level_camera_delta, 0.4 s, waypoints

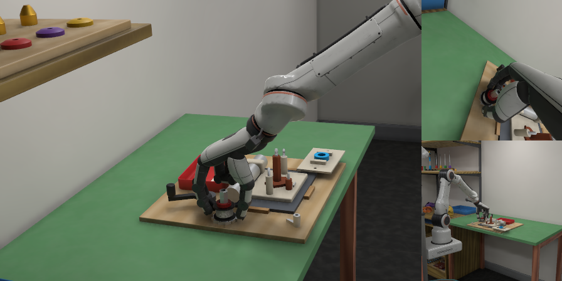R -7 618 1276, -1 100 3, -86 -3 51, 52, tips 21 30 177, 34 103 178, 9 103 178, -14 57 94, -30 56 85. Base. Camera 659, -2 34 94, 100 6 0

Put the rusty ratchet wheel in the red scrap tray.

R500489500500500500502t500499500i500500500m500500500l500500500 B500500500
